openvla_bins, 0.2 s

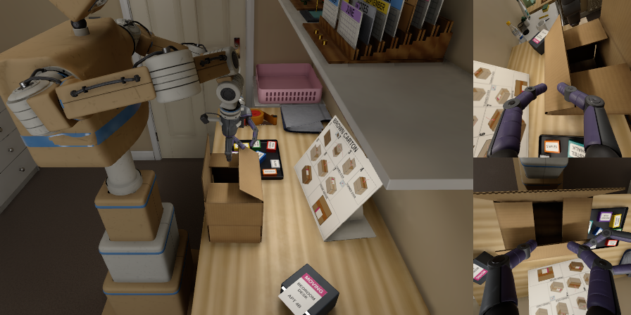R -20 -25 967, -2 69 73, 9 -72 69, 50, tips 0 -34 146, 0 33 146. L 37 -48 1082, 23 94 -24, -93 28 23, 16, tips 0 16 146, 0 -16 147. Base. Camera 872, -2 -80 -60

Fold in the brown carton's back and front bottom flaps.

137 127 129 170 123 166 101 128 128 128 128 128 128 130 142 138 140 111 144 38 128 128 128 128 128 128 128 128 128
